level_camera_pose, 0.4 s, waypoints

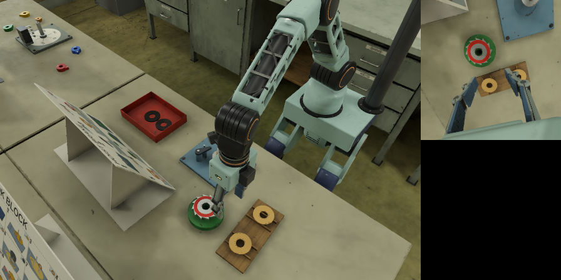R 51 706 431, -1 100 0, 68 1 73, 70. Base. Camera 835, 0 74 67, 100 0 0
R513676358499600500568501573070 B500500500

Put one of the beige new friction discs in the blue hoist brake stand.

R521688343499600500568501573071
